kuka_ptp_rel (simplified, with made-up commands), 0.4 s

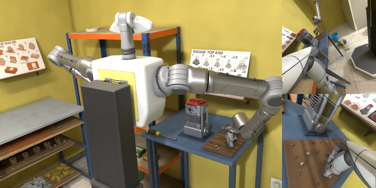R joints 54 68 -107 99 -25 -11 107, 540 -281 15, 1 5 -100, 81 58 3, 0, tips 18 39 122, 19 60 124, 7 47 75, -11 44 67. L joints 17 102 -67 141 81 -16 -36, 311 359 117, 0 0 -100, -30 95 0, 74, tips 9 10 133, 16 -112 134, 6 -47 81, -11 -43 72. Torso joints 874. Base. Camera -827 -788 817, 73 61 -31, 62 -78 -8

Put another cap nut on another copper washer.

R: PTP_REL {A1 4.20, A2 1.11, A3 -3.54, A4 1.81, A5 -1.43, A6 0.40, A7 2.79}
R: SET_thumb({thumb_x 1.0, thumb_y 1.3, thumb_z -0.5})
R: SET_index({index_x 0.3, index_y -2.1, index_z 0.2})
R: SET_middle({middle_x 0.1, middle_y 0.1, middle_z -1.5})
R: SET_ring({ring_x 0.0, ring_y 1.0, ring_z -0.6})
L: PTP_REL {A1 0.00, A2 0.05, A3 -0.01, A4 0.02, A5 0.08, A6 0.03, A7 -0.08}
L: GRIP(73.9)
